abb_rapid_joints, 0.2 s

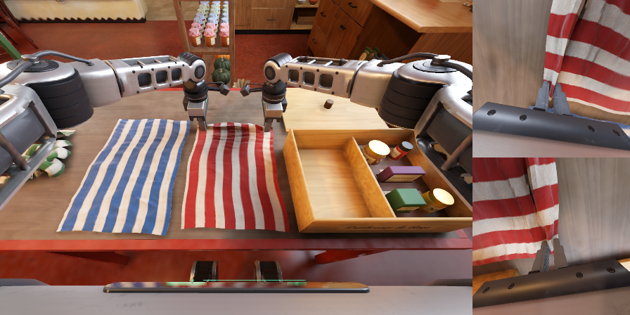R joints 81 14 -101 54 91 -75 -49, 563 -109 814, 0 0 -100, 100 0 0, 11. L joints 82 14 -101 52 92 -74 -51, 569 118 814, 1 0 -100, -100 0 -1, 10. Torso joints 392. Base. Head 0 54. Camera 112 0 1255, 58 0 -81, 0 -100 0
T_ROB_R: MoveAbsJ [81.4,14.0,-100.8,54.0,90.8,-74.7,-49.2], vmax, fine, tool0;
T_ROB_R: g_MoveTo 10.6;
T_ROB_L: MoveAbsJ [81.6,14.3,-101.3,52.5,91.5,-74.2,-51.3], vmax, fine, tool0;
T_ROB_L: g_MoveTo 10.2;
Set_torso [391.9];
Set_base [0.0,0.0,0.0];
Set_head [0.0,54.3];

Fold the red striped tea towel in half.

T_ROB_R: MoveAbsJ [81.4,14.9,-100.9,56.1,90.3,-74.4,-47.9], vmax, fine, tool0;
T_ROB_R: g_MoveTo 7.7;
T_ROB_L: MoveAbsJ [81.4,14.5,-101.3,53.1,91.6,-74.5,-50.8], vmax, fine, tool0;
T_ROB_L: g_MoveTo 7.3;
Set_base [-0.1,0.0,0.0];
Set_head [0.0,54.2];
